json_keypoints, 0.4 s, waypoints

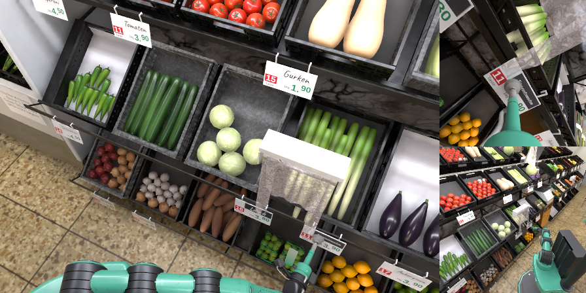R 40 -734 774, 62 -77 -17, -23 -39 89, 0. Camera -293 -276 2028, 55 -17 -82, -32 -95 -2
{"arm": {"points": [-33.9, -641.6, 794.9, 42.7, -729.7, 765.3, 38.1, -737.4, 783.2]}}

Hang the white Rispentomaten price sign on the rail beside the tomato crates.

{"arm": {"points": [-38.8, -612.5, 825.2, 21.8, -707.8, 783.3, 17.1, -716.4, 800.7]}}
